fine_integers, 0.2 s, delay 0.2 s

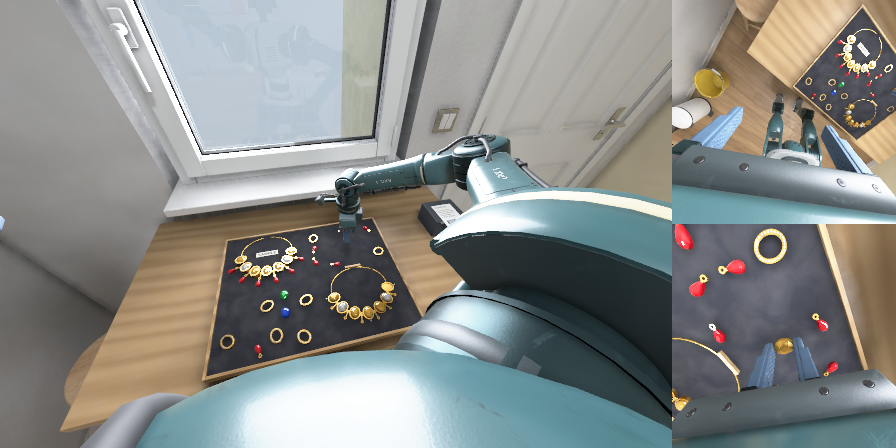R 467 -404 856, 1 -1 -100, 75 -67 1, 27. L 389 150 1276, 0 0 -100, 0 -100 0, 110. Base. Head -39 44. Camera 93 -52 1403, 56 -46 -69, -63 -77 0
46698,-40443,85557,28592,12819,55,2676,38893,15042,127613,31413,20,13,11000,0,0,0,-6874,7670

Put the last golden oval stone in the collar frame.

37447,-39487,86901,22430,21810,21,2076,38868,15030,127626,31416,21,20,11000,-13,19,0,-6851,7663
